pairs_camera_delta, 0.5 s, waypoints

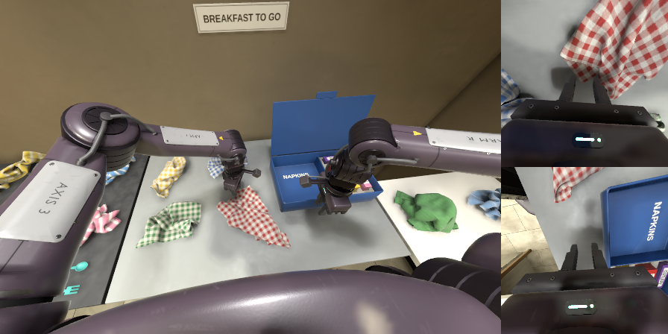R 226 129 541, 0 62 79, -5 -78 62, 26. L -61 96 725, 0 61 79, -29 75 -59, 33. Base. Head -8 52. Camera 669, 0 -61 -79

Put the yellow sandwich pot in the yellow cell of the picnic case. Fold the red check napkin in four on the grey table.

R: position x=+0 y=+0 z=+0 | L: position x=+6 y=-7 z=+2 rotation rx=+0.1 ry=+20.4 rz=+25.8 | base forward=+0 left=+0 turn_left=+0.0
